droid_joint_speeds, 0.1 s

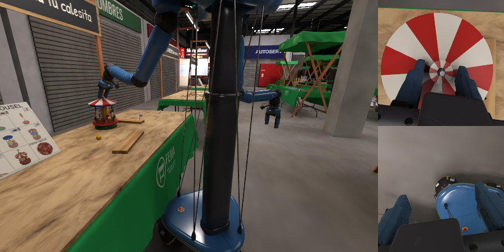R joints 96 -1 95 0 -94 4, 42 -562 816, 0 0 -100, -98 18 0, 94. L joints 30 34 75 -7 -81 14, 629 559 1006, 34 34 -88, 70 -71 0, 46. Torso joints 753. Base. Camera -838 506 1168, 87 -39 -28, -41 -91 1

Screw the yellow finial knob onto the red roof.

[0.00, 0.00, 0.00, 0.00, 0.00, 0.00, 0.00, 0.00, -0.03, 0.18, 0.00, -0.15, -0.02, 0.51, 0.000, 0.000, 0.000, 0.00]
